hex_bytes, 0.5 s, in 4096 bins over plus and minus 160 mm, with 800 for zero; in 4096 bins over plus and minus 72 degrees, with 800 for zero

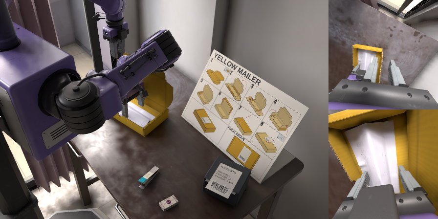R -128 930 1038, 0 100 0, 66 0 75, 80. L -189 756 1188, 0 100 0, 64 0 77, 30. Base. Camera 957, 0 67 74, 100 0 0

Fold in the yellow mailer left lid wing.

77A6993297FB8057F35CF800800800800800800AF2800800800
